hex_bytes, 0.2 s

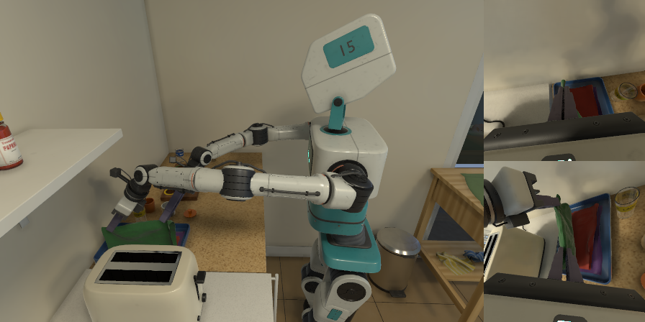R -290 604 755, -51 69 -51, 4 61 79, 8. L -454 594 706, -62 78 3, 5 0 100, 2. Base. Camera 729, -1 45 89, 100 3 0

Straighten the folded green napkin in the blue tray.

7C7843850800800800F497E583282D8037E4803F5F800800800
